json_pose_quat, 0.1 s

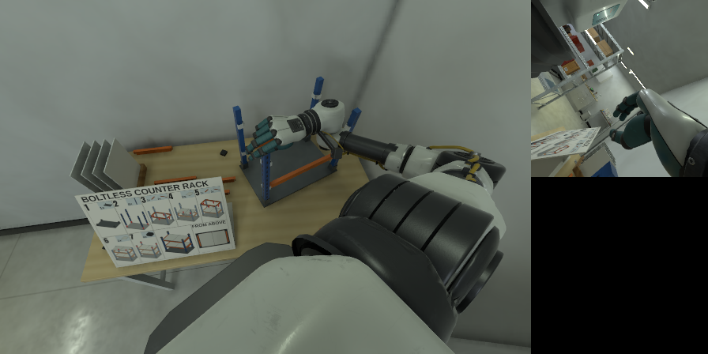R 328 -240 384, 37 74 -56, -17 64 75, 23, tips 15 28 125, 23 65 126, 6 66 125, -10 40 66, -21 39 60. Base. Head -38 57. Camera 44 -49 809, 42 -33 -84, -62 -78 0
{"arm": {"position": [0.328, -0.240, 0.384], "rotation": [0.210, 0.005, 0.882, 0.422], "gripper": 0.023, "thumb": [0.015, 0.028, 0.125], "index": [0.023, 0.065, 0.126], "middle": [0.006, 0.066, 0.125], "ring": [-0.010, 0.040, 0.066], "little": [-0.021, 0.039, 0.060]}, "base": [0.000, 0.000, 0.000], "head": [-0.671, 0.999]}

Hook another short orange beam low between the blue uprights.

{"arm": {"position": [0.285, -0.236, 0.356], "rotation": [0.157, -0.067, 0.903, 0.395], "thumb": [0.015, 0.027, 0.125], "middle": [0.006, 0.066, 0.126]}, "head": [-0.672, 0.996]}
